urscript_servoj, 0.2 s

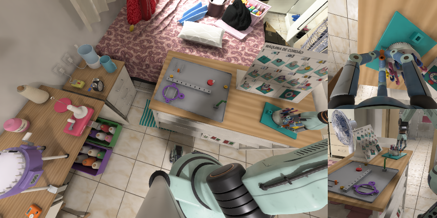R joints 50 44 85 9 47 -40, 353 -436 78, 0 2 -100, 96 -28 -1, 12, tips 0 -15 146, 12 6 147, -11 6 146. Torso joints 280. Base. Camera 26 225 704, 35 10 -93, 26 -96 0
servoj([0.8687, 0.7673, 1.4892, 0.1610, 0.8241, -0.6966])
rq_move(234)
set_thumb([0.000, -0.015, 0.146])
set_index([0.012, 0.006, 0.147])
set_middle([-0.011, 0.006, 0.146])
set_torso([0.280])
set_base([0.000, 0.000, 0.0000])

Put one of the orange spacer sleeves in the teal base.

servoj([0.8672, 0.7826, 1.4880, 0.1630, 0.8101, -0.6977])
rq_move(255)
set_thumb([0.000, -0.010, 0.144])
set_index([0.006, 0.003, 0.144])
set_middle([-0.005, 0.003, 0.143])
